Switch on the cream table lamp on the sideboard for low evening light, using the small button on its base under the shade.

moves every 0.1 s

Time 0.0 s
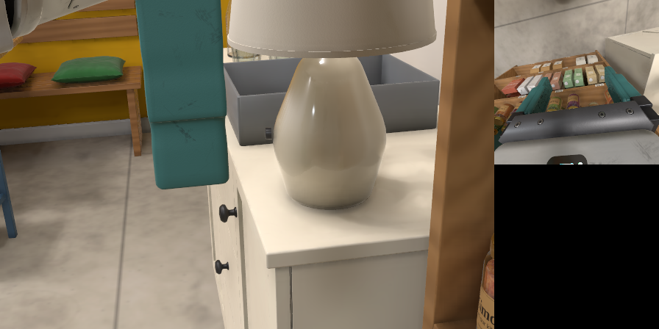C522 R493524323500600500485500599094e505494400

R500500500500500500460
R503504502499501499460
R507510505496502498460e496525508
R512515509494502498500e492540514
R515519512493502497460e485545517
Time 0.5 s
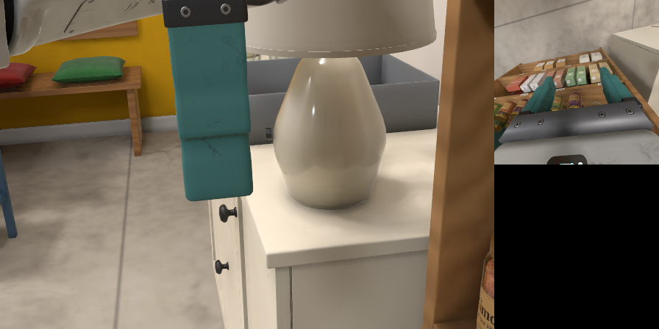C522 R497528326502600494487507599075e503504403

R517523516493502495460e472540525
R519526519492502493460e456533535
R521528524491501491460e438524541
R522531530491500489460e423522542
R521530536493499487460e419528533
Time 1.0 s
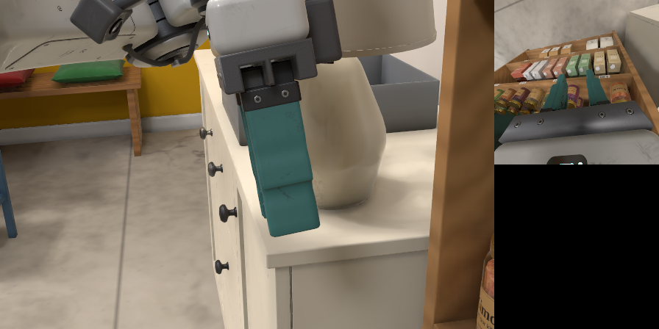C522 R506542337515597480491521597035e476521420

R519528539494497485465e420543519
R516525542496495484500e422550507
R512521545498494484500e422549497
R508516547500493483500e423544488
R504512547501492483500
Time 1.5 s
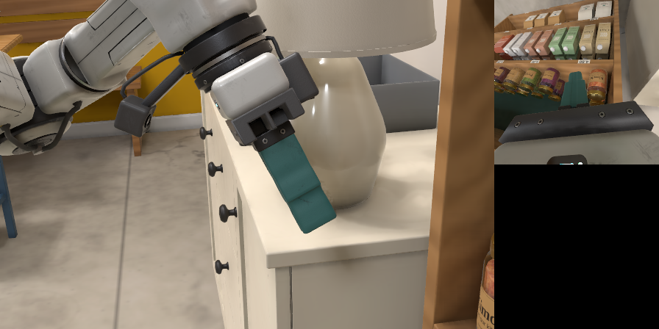C522 R513555363547585479490529595000e434545421

R500509548503492483500
R498507549504492484500
R496505551504493484500e442531461
R494502553505493484500
R491500553506494484500
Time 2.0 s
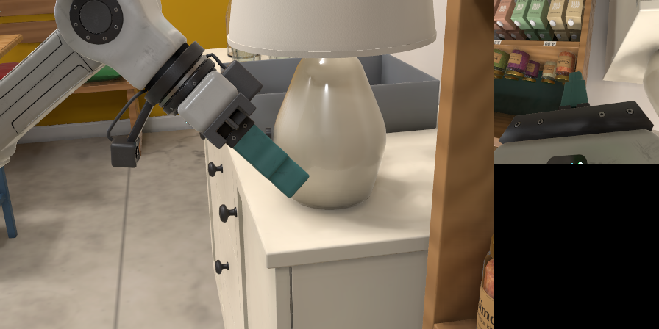C522 R510558390572569493486525596000e402564401

R489499553507495485500e473530453
R488498553507496486500e484527458
R488497552507498487500e490520467
R487497552507500487500e494513477
R486497552507501488500
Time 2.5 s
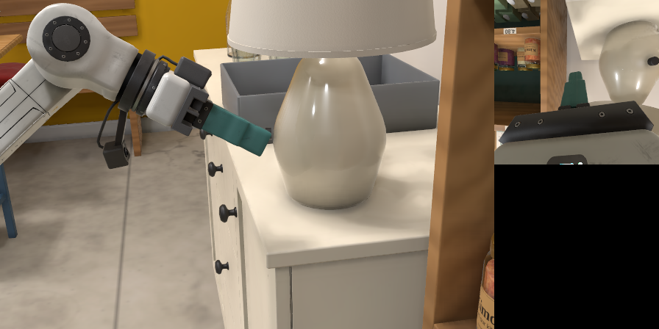C522 R504557415586551503487517598000e394576382

R486497551508502490500
R487497551508504491500
R487497548508505492500
R489498543508506493500e504493514
R491499534506506495500e502490515
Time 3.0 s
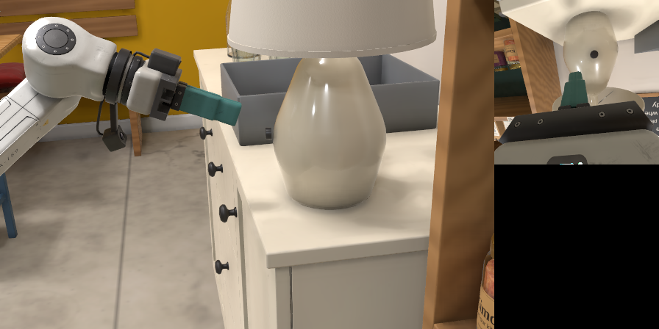C522 R495556442594535501498503600000e395575384

R495500526505505498500
R498500515503503499500
hold
hold
R500500500
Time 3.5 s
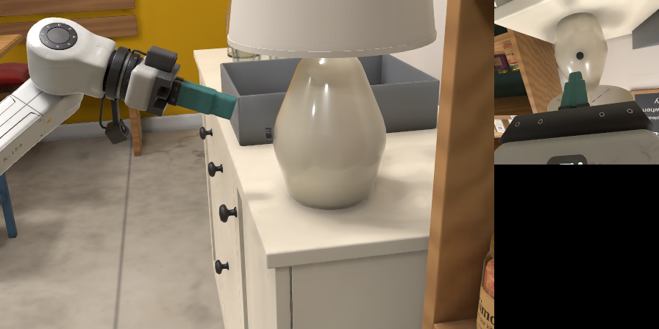C522 R494556447594534498502500600000e396573388

R500502500
R501504501
R502505501
R503505501
R502505501
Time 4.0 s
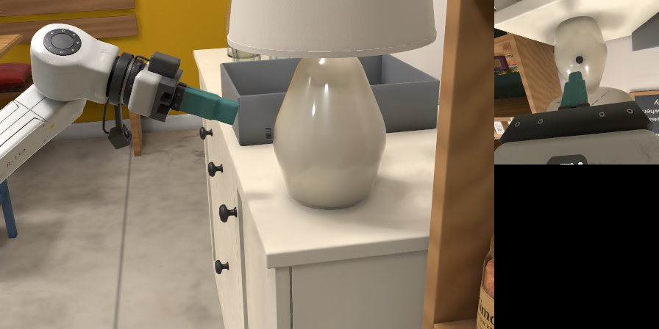C522 R495558448594534498502500600000e397574388

R502505501
R502505500
R503505500
R503504501
R503504501
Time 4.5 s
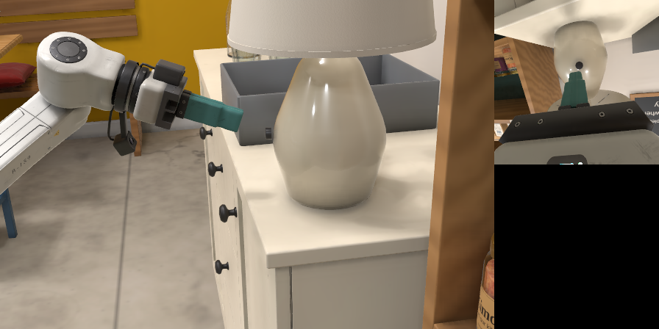C522 R496561448594534498502500600000e399575387

R502505501
R502505501
R502505501
R503505501
R503505501
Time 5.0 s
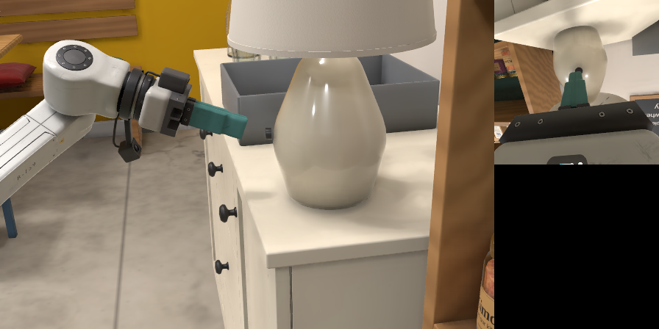C522 R498564449594534498502500600000e400576387

R503505501
R503505501
R503504501
R503504501
R503504501
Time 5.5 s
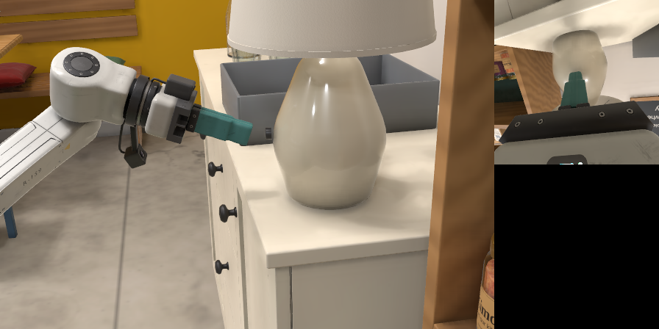C522 R499566450594534498502500600000e401576387

R503504500
R504504500
R505504500
R505503500
R505501500e499498503
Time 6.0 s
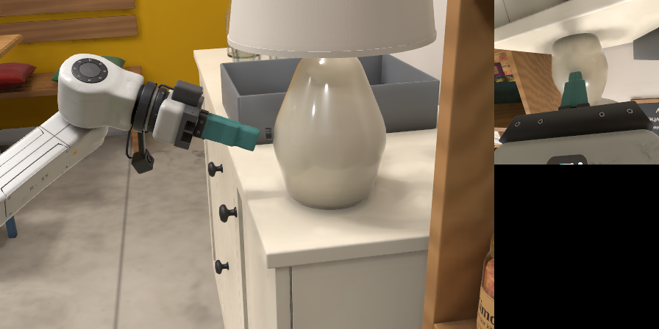C522 R501568450594534498502500600000e403577387

R505500500
R505500500
R506500500
R506499500
R506499499
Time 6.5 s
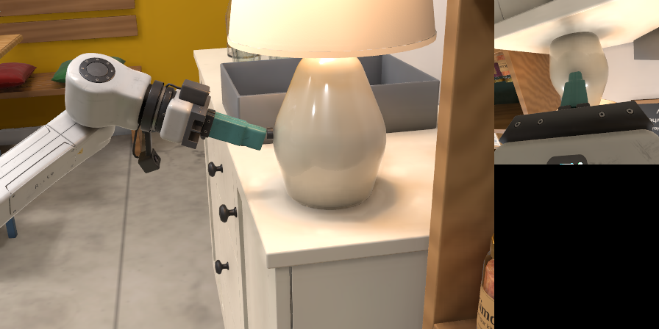C522 R504568450594534499501500600000e403577388

R500500499
R499501499
hold
hold
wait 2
R490499500
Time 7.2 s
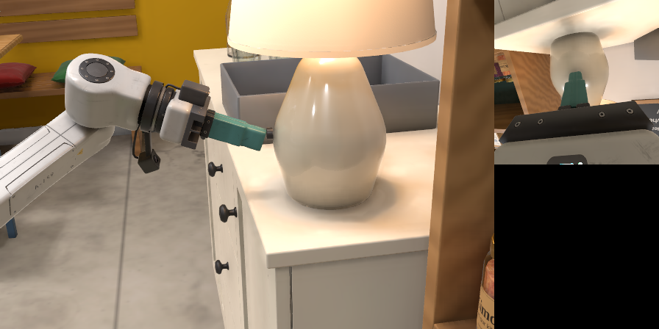C522 R503568450594534498502500600000e403577388

R478498500500500500540
R467495502500500500540
R462492502500500500540e482497491
R459489502500500501540e479494492
R460487502500500501540e481493494
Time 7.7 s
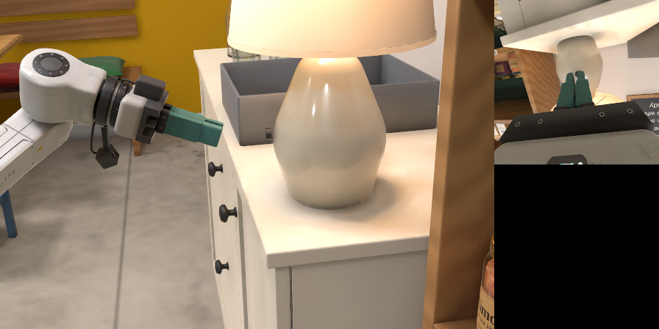C522 R489566450594534499501500600007e396576383

R468487502500500500540e485493496
R476489501500500500540
R487494500500501500540
R496497500500501500540
R500500500500500500540
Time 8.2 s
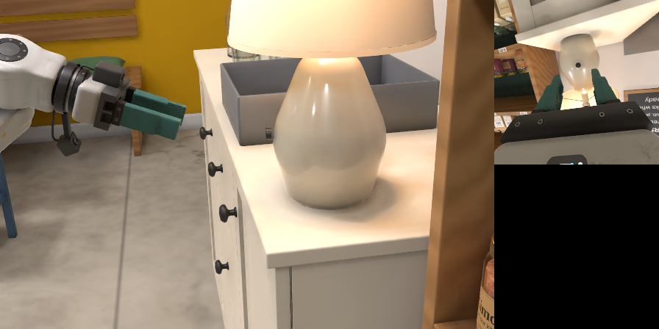C522 R476561450594534498502500600056e391574382

R500500500500500500538
hold
hold
hold
hold
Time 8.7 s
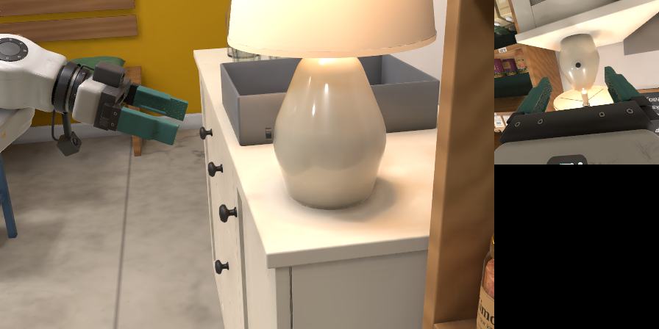C522 R476561450594534498502500600094e391574382

hold
hold
hold
hold
hold
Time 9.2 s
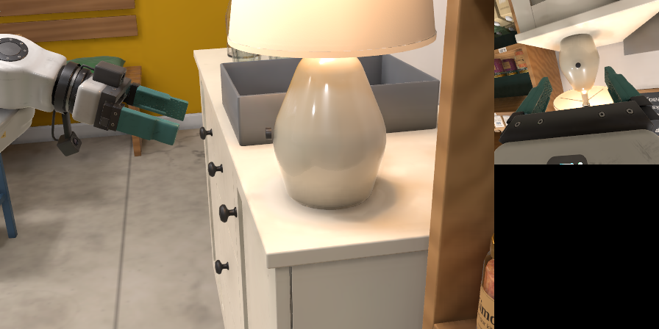C522 R476561450594534498502500600094e391574382

hold
hold
hold
hold
hold
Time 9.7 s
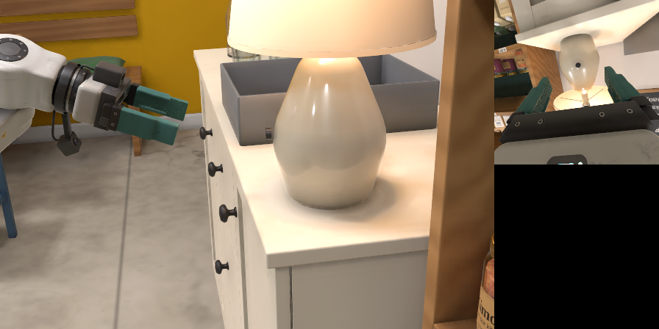C522 R476561450594534498502500600094e391574382

done
